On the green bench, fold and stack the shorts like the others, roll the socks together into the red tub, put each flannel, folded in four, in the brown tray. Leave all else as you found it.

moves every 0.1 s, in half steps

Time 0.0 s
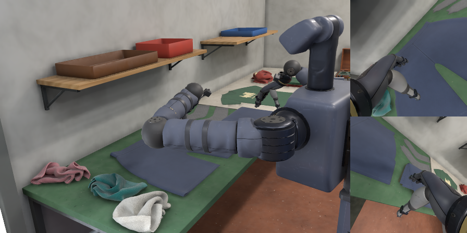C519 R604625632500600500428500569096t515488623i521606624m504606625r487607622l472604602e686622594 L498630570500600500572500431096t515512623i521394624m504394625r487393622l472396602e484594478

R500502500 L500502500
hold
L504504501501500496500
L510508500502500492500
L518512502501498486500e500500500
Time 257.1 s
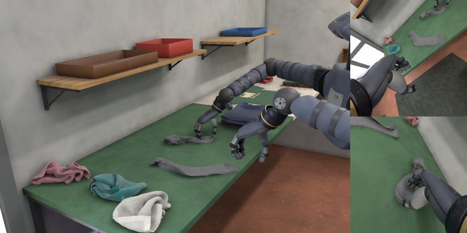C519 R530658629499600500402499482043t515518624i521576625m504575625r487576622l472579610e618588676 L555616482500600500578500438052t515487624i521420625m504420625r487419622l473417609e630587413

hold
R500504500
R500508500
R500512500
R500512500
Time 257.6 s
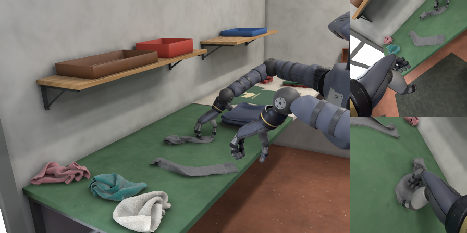C519 R530659629499600500402499482043t515518624i521576625m504575625r487576622l472579610e618588676 L555616482500600500578500438052t515487624i521420625m504420625r487419622l473417609e630587413

R500510498
R500508498
R498508498
R500510498m500501500
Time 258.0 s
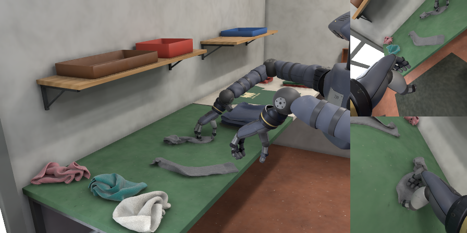C519 R530660629499600500402499482043t515517624i521576625m504575625r487576622l472579610e618589676 L555616482500600500578500438052t515487624i521420625m504420625r487419622l473417609e630587413

hold
R500508500
Rt500505500i500498500m500499500r500494500l500494500
Rt501516498i500492499m500496500
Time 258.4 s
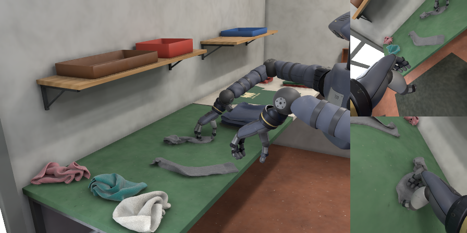C519 R530660629498600500402498482040t515519624i521575625m504575625r487574622l472576610e618589676 L555616482500600500578500438052t515487624i521420625m504420625r487419622l473417609e630587413

Rt502527493i500486497m500493498
Rt502525493i500485497m500492498r500496500l500496500
Rt501518494i500488497m500492498r500495500l500495500
Rt500503500i500495500m500495500r500494500l500494500
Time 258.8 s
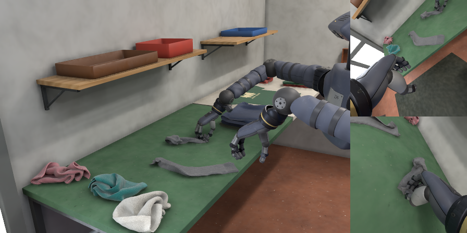C519 R530661629499600500402499482004t517545618i521562623m504565623r487567622l472570610e618589676 L555616482500600500578500438052t515487624i521420625m504420625r487419622l473417609e630587413

R500506498t499495503i500499501m500498501r500494500l500494500
Rt499492503i500500501l500495500
R500508500t499493503m500499501r500496500l500496500
Rt500494502i500501501l500497500
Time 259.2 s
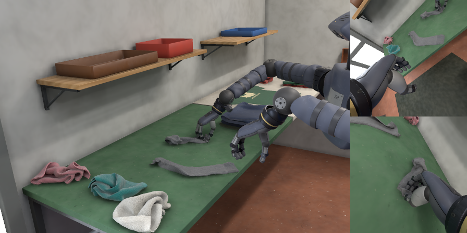C519 R530661629498600500402498482011t516536622i521561624m504563624r487561622l472563610e618589676 L555616482500600500578500438052t515487624i521420625m504420625r487419622l473417609e630587413

Rt500495502i500502501m500500501
Rt500496501r500498500
R500510500t500496501i500503501m500501501r500499500
Rt500495501i500504501m500502501r500503500l500503500
Rt500494501i500506501m500504501r500507500l500507500
Rt499494501i500507501r500508500l501508500
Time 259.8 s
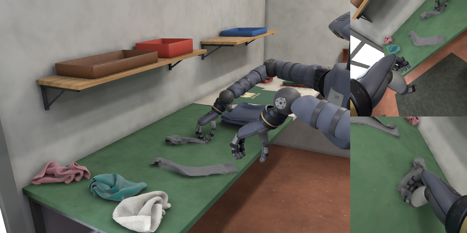C519 R530661629498600500402498482018t516530623i521563624m504565624r487564622l472567610e618589676 L555616482500600500578500438052t515487624i521420625m504420625r487419622l473417609e630587413

R500508500t499493501i501507501m500505501
Rt499494501i501506501
Rt500502500i500502501m500501501r500495500l500495500
Rt501512498i500496500m500498500
